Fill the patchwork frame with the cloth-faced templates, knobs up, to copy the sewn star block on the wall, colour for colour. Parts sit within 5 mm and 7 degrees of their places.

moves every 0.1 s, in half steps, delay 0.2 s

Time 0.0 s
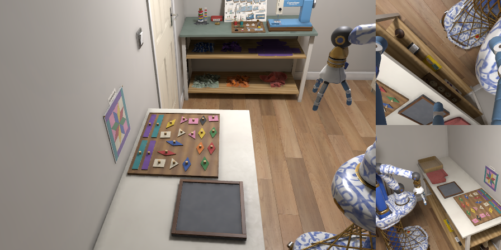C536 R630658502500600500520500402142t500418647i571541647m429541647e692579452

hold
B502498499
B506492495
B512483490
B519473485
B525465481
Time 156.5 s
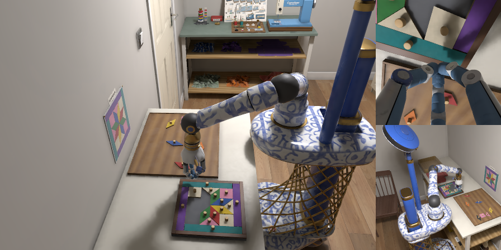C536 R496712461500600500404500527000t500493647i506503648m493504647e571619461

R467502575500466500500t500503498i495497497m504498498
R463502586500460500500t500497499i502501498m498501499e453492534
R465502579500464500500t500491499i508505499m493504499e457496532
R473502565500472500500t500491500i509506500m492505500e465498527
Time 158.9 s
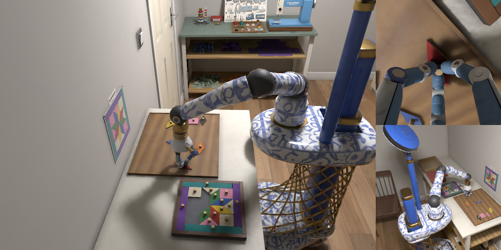C536 R485721486500600500401500487007t500489646i511506646m491505646e555619472

R500480500
R502472498
R504470492500504500500
R513472475500512500500
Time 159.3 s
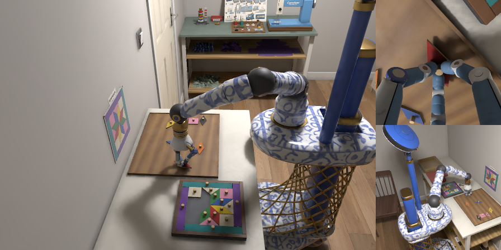C536 R485718486500600500401500487007t500489646i511506646m491505646e555618472

R524478455500520500500e535494477
R537486430500532500500e549502462
R546490410500542500500e558508456
R554496396500548500500e564512455
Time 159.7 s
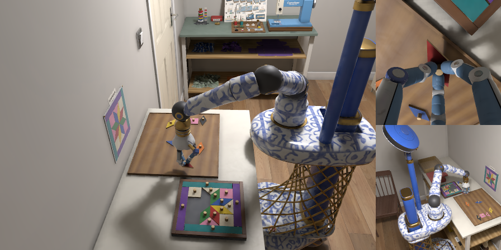C536 R489713479500600500400500498007t500489646i511506646m491505646e560616470

R556500390500550500500e564516457
R554502396498548500500e557516464
R548504410498542500500e549518470
R537506428498534500500e535518477
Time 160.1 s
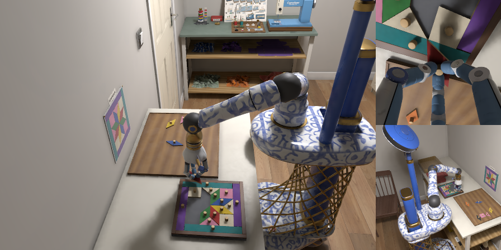C536 R500712457500600501405499532007t500489646i511506646m491505646e573618460

R528506447500526498500e523518483
R517506465500516498500
R509504482498508500500
R504502492
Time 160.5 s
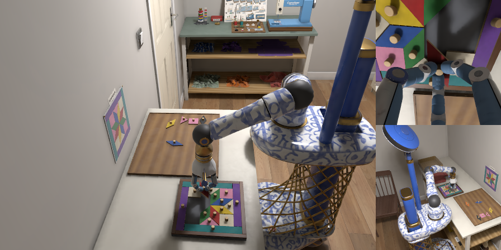C536 R507714443500600501416500554007t500489646i511506646m491505646e582623454

R502500498
R500500500500500500500
hold
R500500502
R500506502
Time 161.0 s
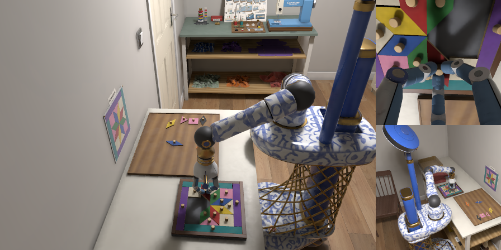C536 R508714441500600500417500555007t500489646i511506646m491505646e583623454

R502514502500502500500
R502518502
R500518500t500508497i489494494
R500516500
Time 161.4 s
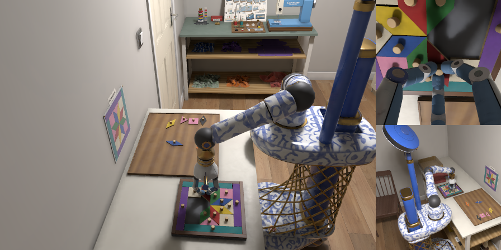C536 R508716442500600500417500556007t500489646i511506646m491505646e582623454

R500512500
R500508500
R500506500
hold
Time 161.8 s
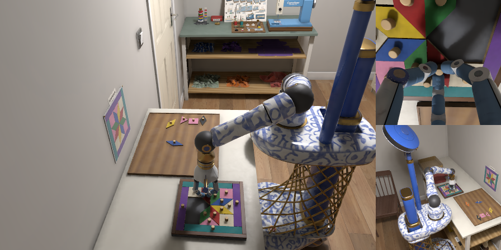C536 R508719442500600500417500556007t500489647i511506646m491505646e582625454

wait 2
R500500502t500504498i494497497m505497497
R502502502t500500499i499500500m501500500
Rt500499500i501500500m499500500
Rt500498500i502501500m499501500
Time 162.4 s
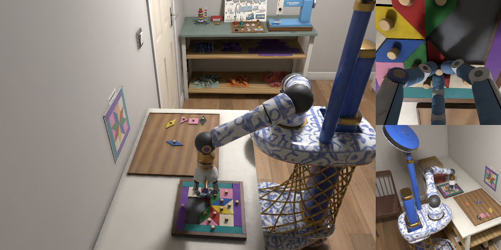C536 R508720442500600500417500556008t500489647i511507646m490506646e582625453

R500500500t500498500m498501500
R500496500t500497500i502501500m497501500
R500488500t500496500i503502500m496502500
R500480502t500496500i502501500
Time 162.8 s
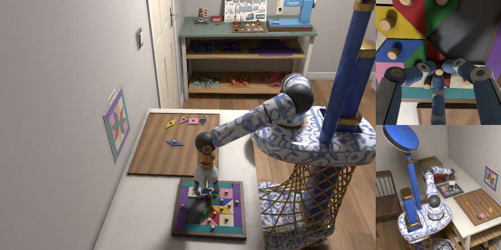C536 R508720442500600500417500556012t500487647i513508646m489507647e582625453

R498474504500502500500i501500500
R496470508
R491474524500506500500
R484480547500510500500e492488508
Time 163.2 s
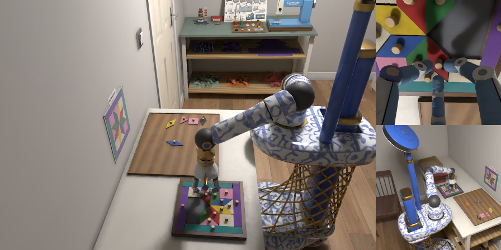C536 R508716442500600500417500556019t500483647i515509646m485508647e582623454

R475484575500516500500e482488511
R468490597500522500500e471488517
R462496612500526500500e459488522
R461500618502526500500e451494524
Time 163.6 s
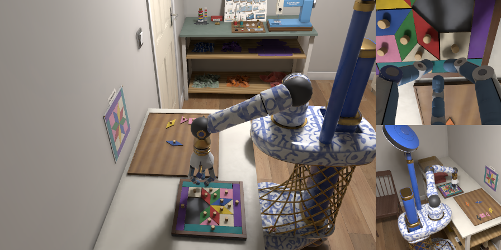C536 R503711457500600499424500565019t500482647i515508646m485508647e579619457

R461498620502526500500e447494528
R461498620500526500500e443500530
R461500622500526500500
R461502622502526500500
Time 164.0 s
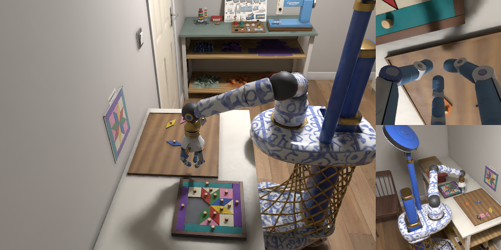C536 R496711479500600500436500577019t500482647i515508646m485508647e571618462

R461500620502526500500e436510543
R461498620500526500500e434514547
R459498620500526500500e434516553
R459500620502526500500e434518559
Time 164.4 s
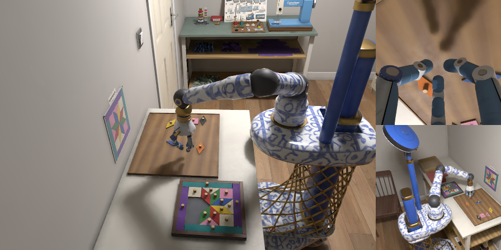C536 R487711508500600499455501589019t500482647i515508646m485508647e554619473

R461500620502526500500e437520565
R461500620500526502500e439522571
R461500622500528502500e441526574
R463500620502526502500e445528578
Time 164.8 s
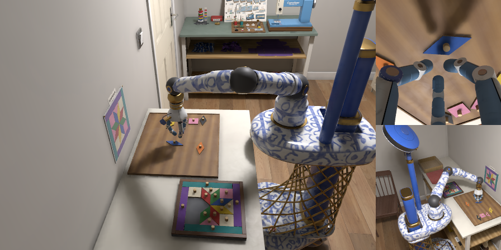C536 R478711533500600499473501596019t500482647i515508646m485508647e540624487

R464502608500524500500e453528580
R470504595500522500500
R475506577500516502500
R482508557502512502500
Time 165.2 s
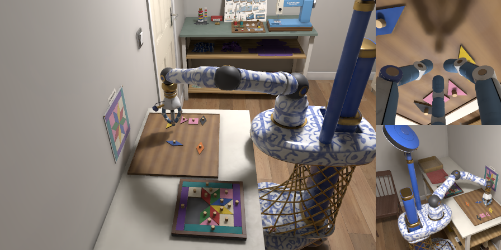C536 R472712554501600499489501599019t500482647i515508646m485508647e531628500

R487506535502508502500
R493504520
R496500508500502502500
hold
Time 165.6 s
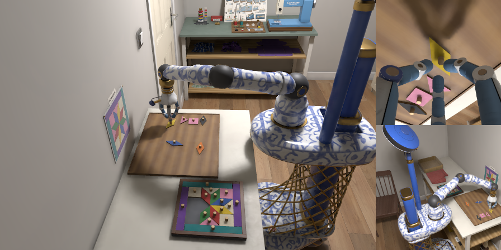C536 R468713565501600500497500600019t500482647i515508646m485508647e527632511

hold
R500500500
R500502500
R502512500
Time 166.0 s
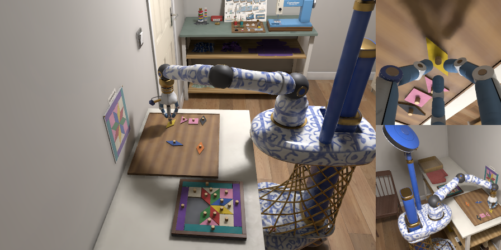C536 R468713565500600500498500600019t500482647i515508646m485508647e527632512

R502524500
R502528500
R502528500t500503500i498499500m503499500
R500522502t500505500i496498500m505498500e496518498
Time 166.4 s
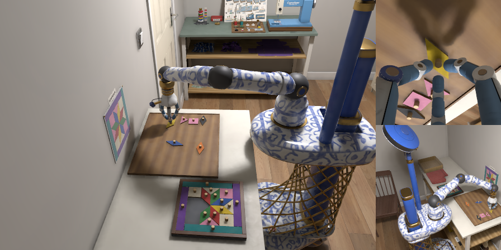C536 R468717565500600500498500600019t500482647i515508646m485508647e526633512

R500514502t500505500i496498500
Rt500505500i496498500m505497500
Rt500505500i496498500m505497500
Rt500501499i498499499m502498499
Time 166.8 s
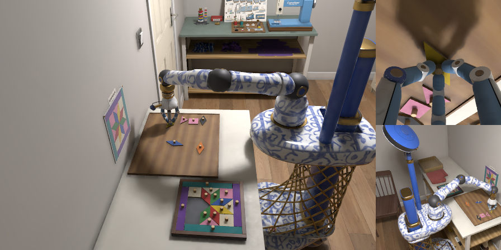C536 R468721566500600500497500600010t500487647i512507647m489507647e525637512

Rt500504497i494497496m506496496
Rt500507496i490495494m510494493
Rt500509496i489494494m511494493
Rt500508496
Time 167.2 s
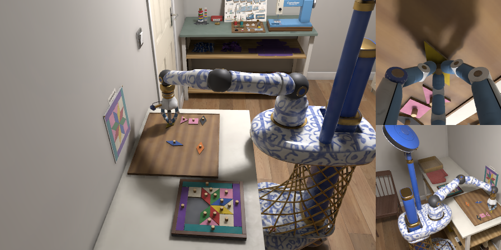C536 R468721566500600500497500600008t500488646i511506646m490506647e526636512

R500490500
R500482500
R502474496500498500500
R502470490500496500500
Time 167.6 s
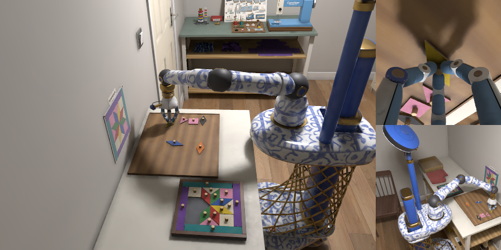C536 R468719566500600500497500600007t500489646i511506646m491506646e526636512

R507472474500490500500
R514478451500482500500
R521484421500472500500e527474437
R526490399500464498500e537474422
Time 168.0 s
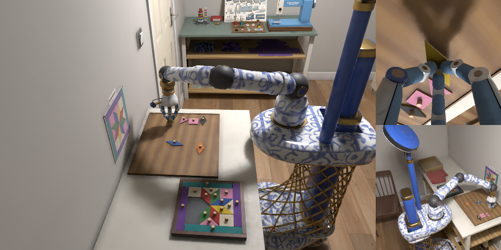C536 R469714562499600500492500600007t500489646i511506646m491506646e527632510

R529496385500460498500e545474418
R531498379500456498500e551472422
R533500375500454498500e555474426
R531498373500454500500e557476432
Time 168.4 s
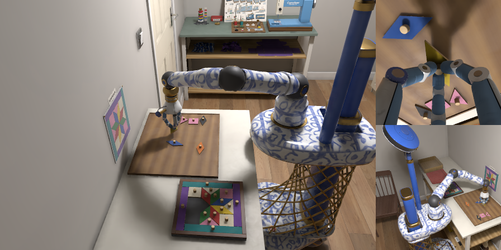C536 R475712540499600500466500594007t500489646i511506646m491506646e535626494

R531500373500454500500e560478438
R533500375500454498500e558484444
R533498375500456498500e558486450
R533500375498456498500e556490454
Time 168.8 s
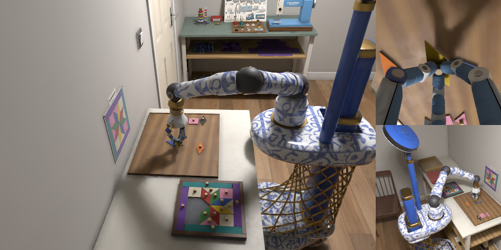C536 R481712513499600501436499577007t500489646i511506646m491506646e547621479

R533500375498454500500e554492458
R531498375500454500500e553494464
R533498375500454500500e549498468
R533500375498456498500e545502470
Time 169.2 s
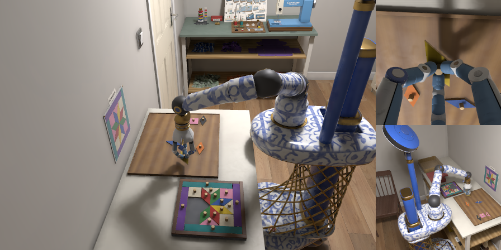C536 R488712486500600500415500552007t500489646i511506646m491506646e559618469

R533500375498456498500e539508472
R531502377500456500500
R529502385500458500500
R528504399498462500500
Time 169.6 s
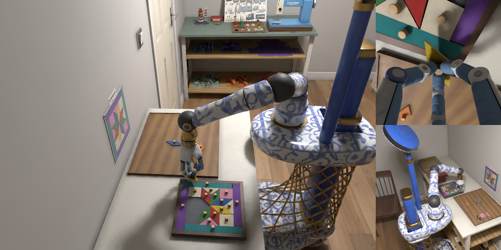C536 R496712456500600501402500517007t500489646i511506646m491506646e571620460

R521506421498470500500
R516506441498478500500e510518488
R509504464498486500500
R505504480
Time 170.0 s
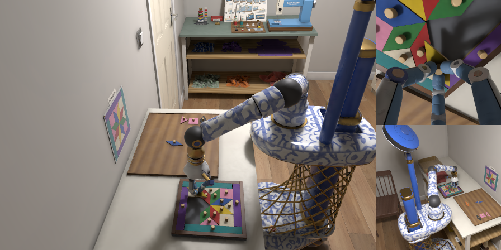C536 R500713439500600500400500494007t500489646i511506646m491506646e574623457

R502502492500498500500
hold
hold
R500498500498500500500
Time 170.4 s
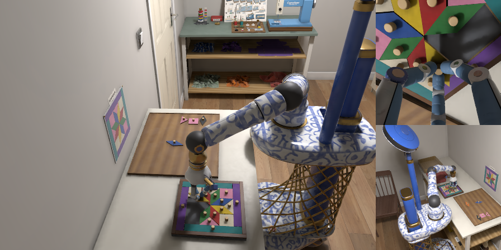C536 R501714436500600500400500491007t500489646i511506646m491506646e574624457

Ri490493494m511496494
R500500500
R500508502500496500500
R500514502500494500500
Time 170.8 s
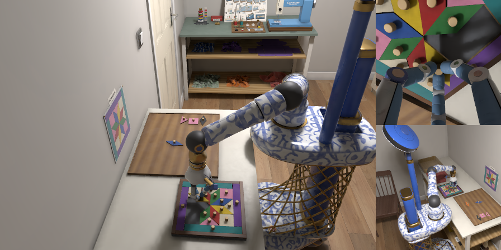C536 R501714436500600500400500491007t500489646i511505646m491506646e574624457

R500518502500494500500
R500518500
R500514500
R500512500i489495494m510494494
